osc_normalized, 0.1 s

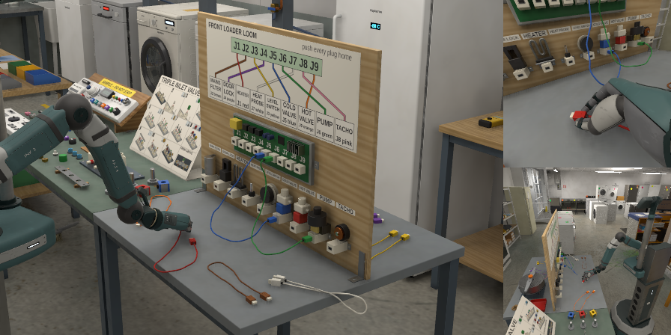R 169 639 24, -40 65 -64, 85 52 0, 6, tips 15 31 124, 16 59 126, 6 45 66. Base. Camera 1729 -933 995, -60 73 -33, 78 63 -1

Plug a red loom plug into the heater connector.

[0.025, -0.016, 0.110, 0.055, 0.040, -0.030, 1.00, 0.000, 0.000, 0.000, 0.000, 0.000, 0.000, 0.000, 0.000, 0.000, 0.000, 0.000, 0.000]
